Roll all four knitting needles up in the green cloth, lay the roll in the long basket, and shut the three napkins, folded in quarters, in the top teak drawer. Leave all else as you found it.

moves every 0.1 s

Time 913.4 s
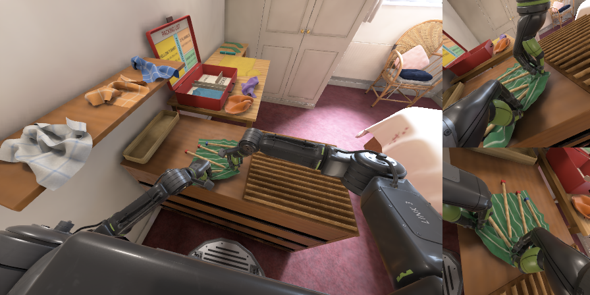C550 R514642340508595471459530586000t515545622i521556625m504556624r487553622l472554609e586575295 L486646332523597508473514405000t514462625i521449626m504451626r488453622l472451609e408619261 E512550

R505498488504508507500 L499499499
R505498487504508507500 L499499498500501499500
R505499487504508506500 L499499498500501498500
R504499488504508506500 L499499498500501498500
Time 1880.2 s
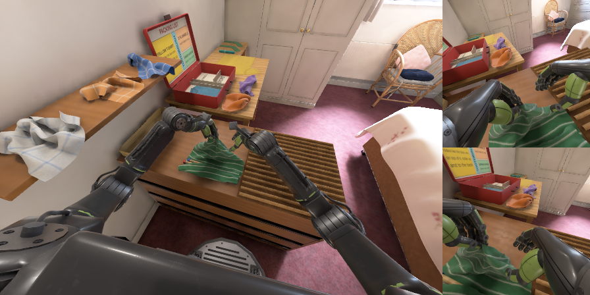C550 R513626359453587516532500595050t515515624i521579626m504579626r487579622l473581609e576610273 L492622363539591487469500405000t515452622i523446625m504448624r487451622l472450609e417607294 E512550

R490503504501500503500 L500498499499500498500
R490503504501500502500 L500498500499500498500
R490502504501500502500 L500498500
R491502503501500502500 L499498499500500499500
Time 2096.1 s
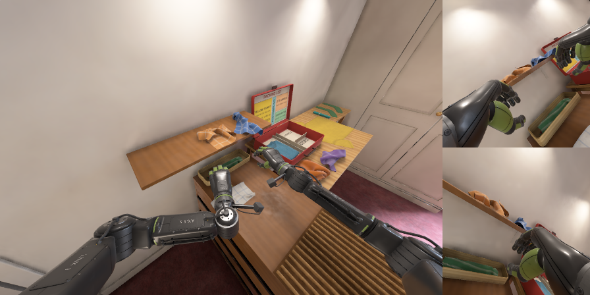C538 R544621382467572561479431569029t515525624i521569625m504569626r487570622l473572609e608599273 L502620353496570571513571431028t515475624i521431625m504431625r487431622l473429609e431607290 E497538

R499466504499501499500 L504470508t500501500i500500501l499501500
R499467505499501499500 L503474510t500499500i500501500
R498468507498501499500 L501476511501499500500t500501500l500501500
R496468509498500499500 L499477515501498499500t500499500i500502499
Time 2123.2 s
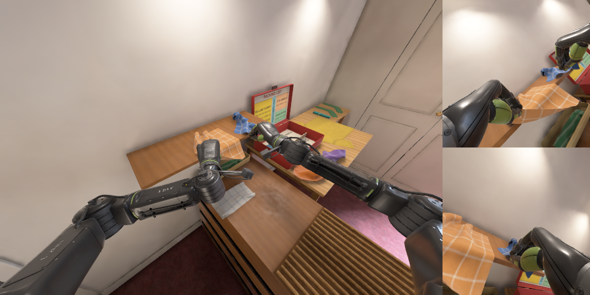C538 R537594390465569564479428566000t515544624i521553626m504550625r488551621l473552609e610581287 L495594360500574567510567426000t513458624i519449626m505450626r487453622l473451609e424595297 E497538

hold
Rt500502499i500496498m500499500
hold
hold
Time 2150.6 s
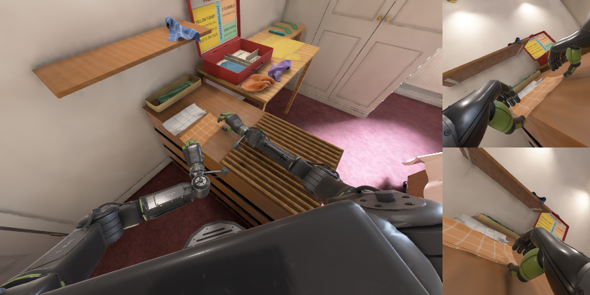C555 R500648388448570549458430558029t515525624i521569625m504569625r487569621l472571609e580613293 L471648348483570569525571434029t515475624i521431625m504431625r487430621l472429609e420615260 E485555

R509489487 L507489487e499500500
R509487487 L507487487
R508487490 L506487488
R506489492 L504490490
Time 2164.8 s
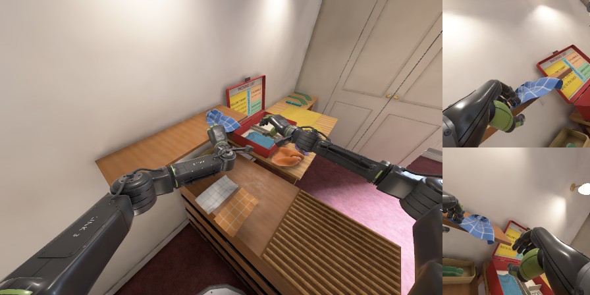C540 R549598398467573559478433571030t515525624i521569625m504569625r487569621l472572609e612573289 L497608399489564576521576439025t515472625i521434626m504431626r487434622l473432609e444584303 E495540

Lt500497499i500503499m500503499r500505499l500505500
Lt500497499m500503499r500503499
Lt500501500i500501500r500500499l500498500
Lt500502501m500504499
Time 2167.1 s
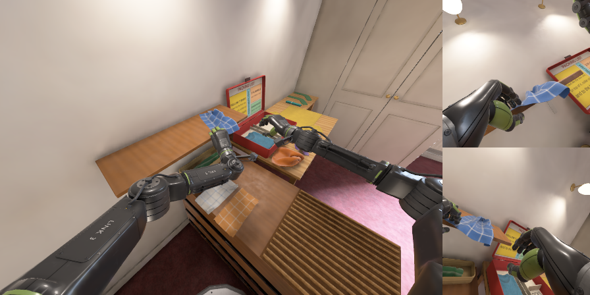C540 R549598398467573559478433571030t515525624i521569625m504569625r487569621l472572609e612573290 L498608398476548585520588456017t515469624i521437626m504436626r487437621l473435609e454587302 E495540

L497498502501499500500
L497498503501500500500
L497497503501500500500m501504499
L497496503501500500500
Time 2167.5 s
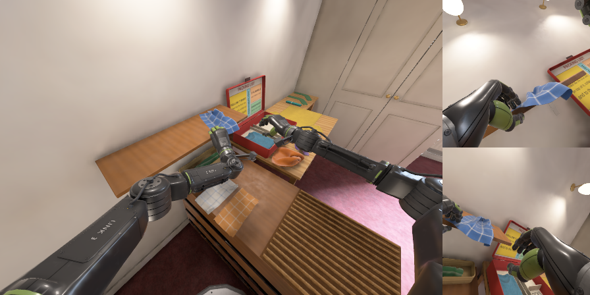C540 R549598398467573559478433571030t515525624i521569625m504569625r487569621l472572609e612573290 L497607399475546585520589458015t515469624i520437625m504440625r487437621l473435609e455587301 E495540

L498495502t500498500m500501500r500506501l500506500
L498495500499500499500m500499500
L498494499496500498500t500499500i500499500m500499501r500504500l500504500
L498494499494500498500t500499499i501500500r500502499l500502500
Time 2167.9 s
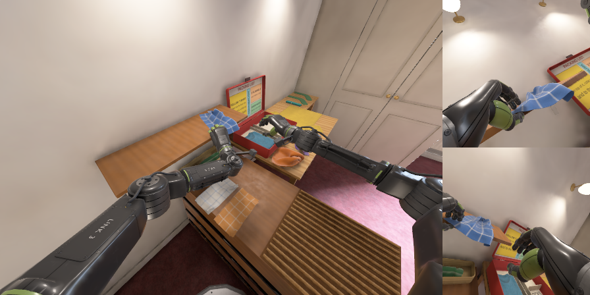C540 R549598398467573559478433571030t515525624i521569625m504569625r487569621l472572609e612573289 L497606400476550584521587455014t515467624i521437625m504440625r487442622l472440609e454586302 E495540

L498494499494500497500t500497500i501503500m500502500r500499500l500499500
L498495499493500497500
L499496499493500497500t500497500i500504500m500503500r501500500l500500499
L499496499494500497500t500498500i500504500r500501500l500501500
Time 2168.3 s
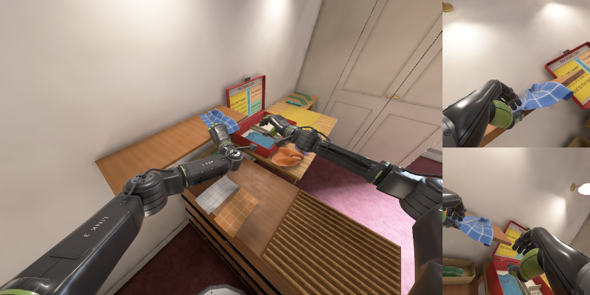C540 R549598398467573559478433571030t515525624i521569625m504569625r487569621l472572609e612573289 L497605400478559578525580446007t515464624i521441625m504442625r488442622l473440609e452584303 E495540

L499496499495500497500i499500500m499500500r500504500l500504500
L499496499495500497500t500499500i500501500m500501500r500502500l500501500
L498496499495500498500t500496500i500504500m500505500r500506500l500505500
L498497498496500498500i500504500r500505500
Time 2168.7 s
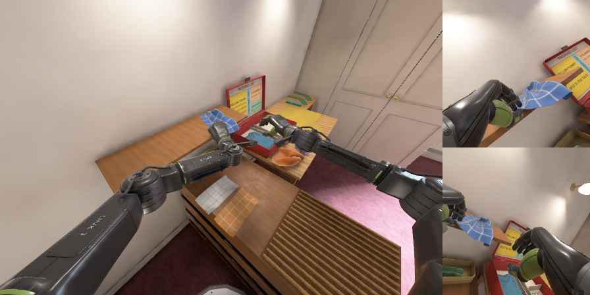C540 R549598398467573559478433571030t515525624i521569625m504569625r487569621l472572609e612573289 L497604400480565574528576441004t515462624i521443625m504444625r487445622l473443609e451582303 E495540

Lt500496500i500504500m500505500r500506500l500504500
L499498499499500499500t500496500i500504500m500505500r500505500l500505500
Lt500495500i500505500m500505500l500505500
Lt500493499i500506499m500505499
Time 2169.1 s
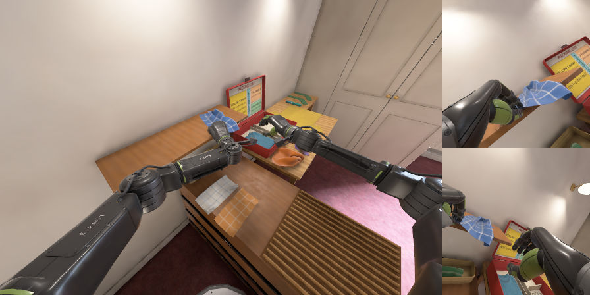C540 R549598398467573559478433571030t515525624i521569625m504569625r487569621l472572609e612573289 L497604400481567572529574439000t515461626i521446626m504449627r487452622l472450609e450582303 E495540

Lt500495499i500507498
Lt500494498i499504499m500503498
hold
L499499498
hold
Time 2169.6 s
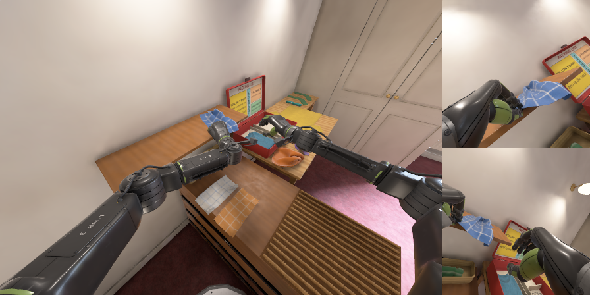C540 R549598398467573559478433571030t515525624i521569625m504569625r487569621l472572609e612573289 L497604400482567572529574439000t515461625i521448626m504450626r487453622l473451609e450582303 E495540

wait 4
Lt501489497i500506498m501504499
Lt502482493i499509496m501506497
Lt503475489i499513494m501508496
Lt503475489
hold
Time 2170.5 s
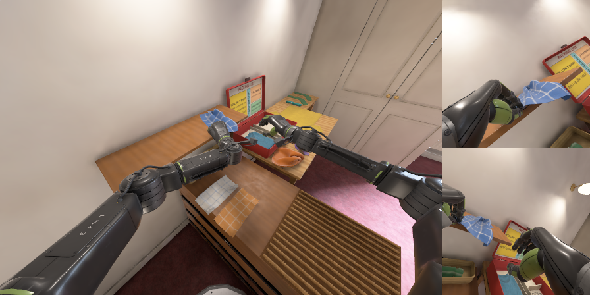C540 R549598398467573559478433571030t515525624i521569625m504569625r487569621l472572609e612573289 L497604400481567572529574439000t515458624i522448626m504451626r487453622l473451609e450582303 E495540

hold
L496496496e497496502
L493494493499500500500
L490492491498500499500
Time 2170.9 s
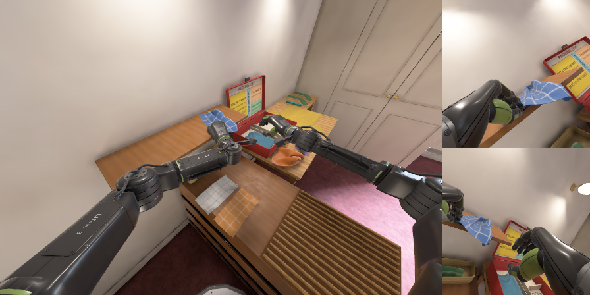C540 R549598398467573559478433571030t515525624i521569625m504569625r487569621l472572609e612573289 L495603399481567572529574439000t515458624i523448626m504451626r487453622l473451609e448581304 E495540

L489491490498500499500
L488491489498500499500
L489493489498500499500
L488496489498500499500
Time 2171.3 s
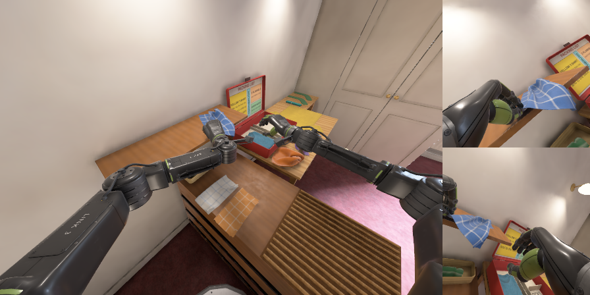C540 R549598398467573559478433571030t515525624i521569625m504569625r487569621l472572609e612573289 L491600394483570570530571436000t515458624i523448626m504451626r487453622l473451609e440581304 E495540

L487498487
L486498486499500499500
L485498485499500499500
L484499484e481500497
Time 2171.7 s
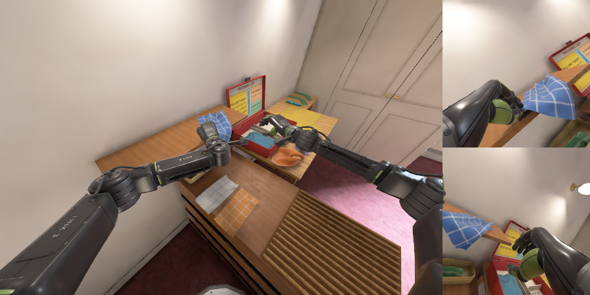C540 R549598398467573559478433571030t515525624i521569625m504569625r487569621l472572609e612573289 L486599389484571568531569435000t515458624i523448626m504451626r487453622l473451609e432582303 E495540

L484499483499500500500
L484498483
L484498483499500499500
L484499484499500499500
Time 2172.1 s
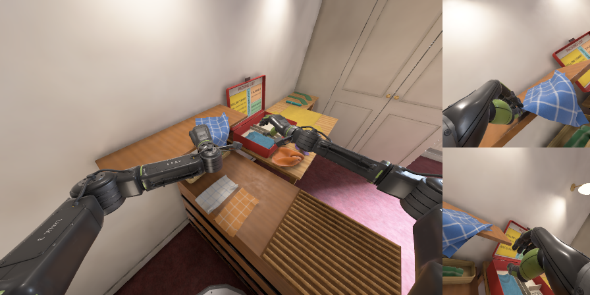C540 R549598398467573559478433571030t515525624i521569625m504569625r487569621l472572609e613572289 L479599382484572568531569434000t515458624i523448626m504451626r487453622l473451609e423582301 E495540

L485499485
L486499487499500500500
L488499488
L490499490499499500500
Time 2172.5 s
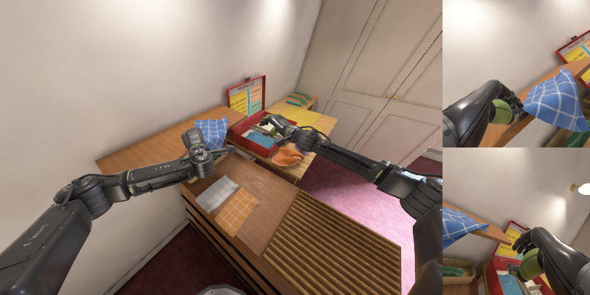C540 R549598398467573559478433571030t515525624i521569625m504569625r487569621l472572609e613572289 L474599376485573567531568433000t515458624i523448626m504451626r487453622l473451609e417583298 E495540

L493499492e493497498
L496499495
hold
hold
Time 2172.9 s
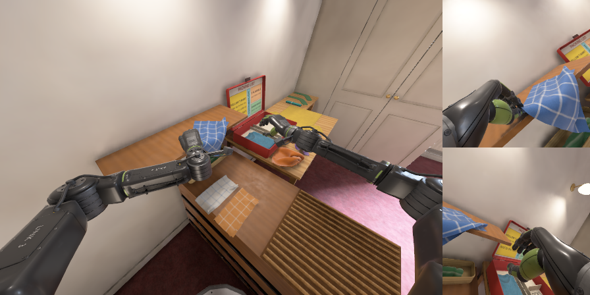C540 R549598398467573559478433571030t515525624i521569625m504569625r487569621l472572609e613573289 L472599374484573566532567433000t515458624i523448626m504451626r487453622l473451609e415583298 E495540

hold
hold
R497501494501500501500t500499500i500501500m500501500r500501500l500501500 L501495498
R497503489502500503500t500498500i500502500m500502500r500502500l500502500 L503491498500501500500
R498505485503499504500l500502500 L504488498
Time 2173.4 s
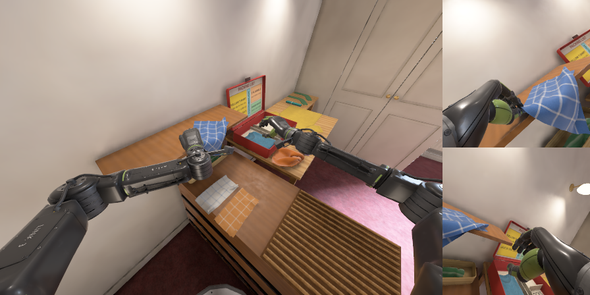C540 R549599397466573560479432570030t515524624i521569625m504570625r487570621l472572609e613576287 L472599374484573566531567433000t515458624i523448626m504451626r487453622l473451609e415582298 E495540

R498506483504499505500t500497500i500502500m500502500r500502500l500502500 L504487498
R496507482504499505500 L505486498500501500500
R495508482504499506500t500498500i500502500m500502500r500502500l500502500 L506486498
R494507482504499506500 L505485498500501499500
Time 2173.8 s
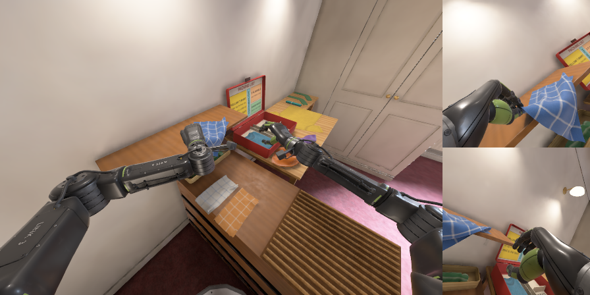C540 R548602390459565564484426566036t515521624i521572625m504572625r487573621l472575609e614588280 L475593374485574566530567432000t515458624i523448626m504451626r487453622l473451609e417580299 E495540

R494508482504499506500t500498500i500502500m500502500r500502500l500502500 L505484498
R492507484505499506500 L506484497500501500500
R491507485504500505500t500498500i500502500m500502500r500502500l500502500 L507485497500502500500e503490504
R489506486503500505500 L507484497
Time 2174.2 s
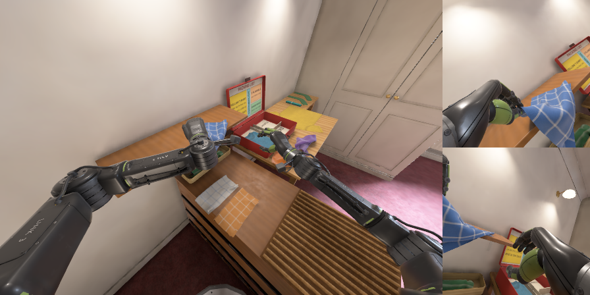C540 R545606383453558567490421561040t514519624i521574625m504575625r487575621l473577609e610601272 L478586374487574566529567431000t515458624i523448626m504451626r487453622l473451609e418577301 E495540

R488505487503500506500t501498500 L507483496501501500500
R485506487503501508500i500501500r500501500l500501500 L508483496501501500500
R484505487502502508500i500501500m500501500r500501500l500501500 L509481496501502500500
R483505487501502508500t500499500r500501500l500501500 L510480495501502501500
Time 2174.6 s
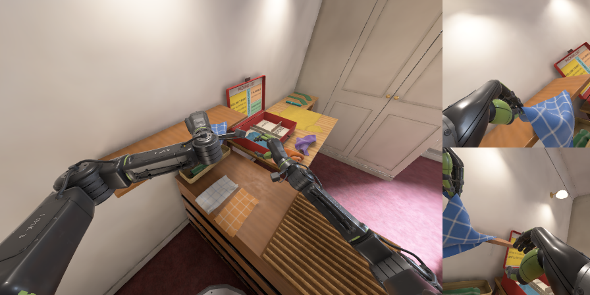C540 R539609378449550570500419558043t515518624i521576625m504576625r487576621l473578609e602614265 L482579373488573567528567432000t515458624i523448626m504451626r487453622l473451609e421574303 E495540

R483505487501502509500t500499500i500501500m500502500r500502500l500502500 L510480494501502501500
R483506487500503509500i500501500 L510480494
R482505488500503509500t500498500i500502500 L510481494502501500500e507489504
R483504489500503509500 L510481495502501500500
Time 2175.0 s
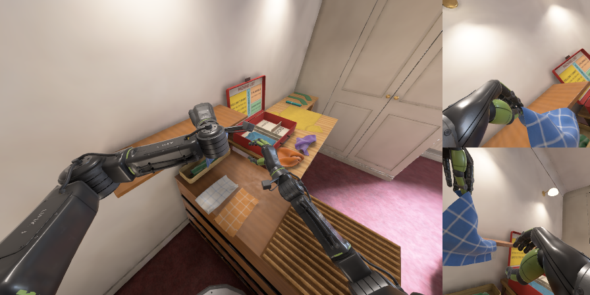C540 R532611373445543572513419558046t515517624i521577625m504578625r487578621l473580609e589625258 L487571371489572569526569432000t515458624i523448626m504451626r487453622l473451609e425569305 E495540

R484504489500503509500m500501500r500501500l500501500 L510482495502502500500
R486503490500503508500i500501500 L508484495
R487503491500502507500t500499500i500501500m500502500r500502500l500502500 L507486495501501501500
R489502493500502505500i500501500l500501500 L506489496
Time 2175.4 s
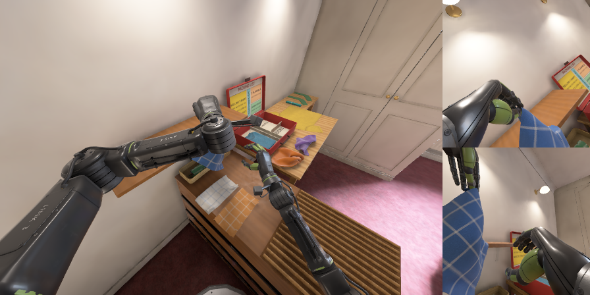C540 R526613369444536574525422557048t515515624i521578625m504579625r487579621l473581609e576632252 L491564369490570570524570433000t515458624i523449626m504451626r487453622l473451609e428566306 E495540

R492502494500501504500 L504491497501501500500
R495500496 L502494498
hold
hold
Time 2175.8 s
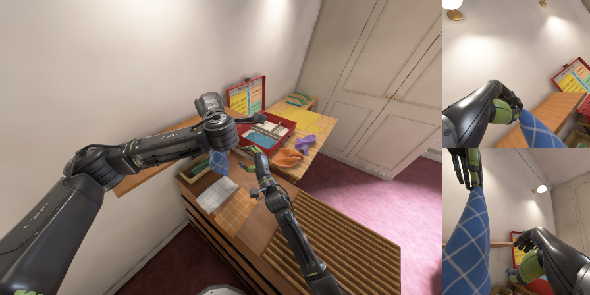C540 R524614367443534575529423557049t515515624i521579625m504580625r487580621l473582609e571633250 L493562369490570571523571433000t515458624i523449626m504451626r487453622l473451609e429565306 E495540

L499499499
R500499499
hold
R500499499
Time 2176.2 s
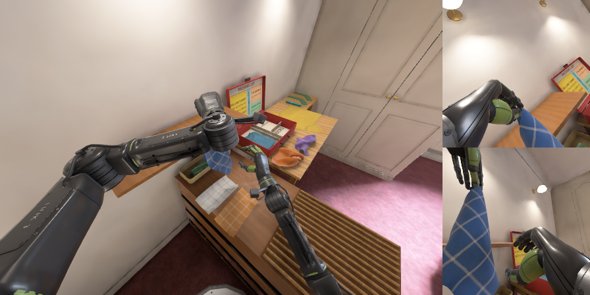C540 R524614367443534575529423557049t515515624i521579625m504580625r487580621l473582609e571633250 L493562369490570571523571433000t515458624i523449626m504451626r487453622l473451609e429565306 E495540

R500499499
hold
hold
hold
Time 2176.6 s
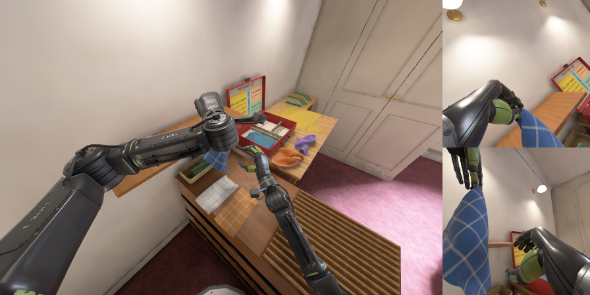C540 R524614367443534575529423557049t515515624i521579625m504580625r487580621l473582609e571633250 L493562369490570571523571433000t515458624i523449626m504451626r487453622l473451609e429565306 E495540

hold
hold
R504498497499502502500 L501498499499502503500
R508497495499503504500 L503497500499504506500
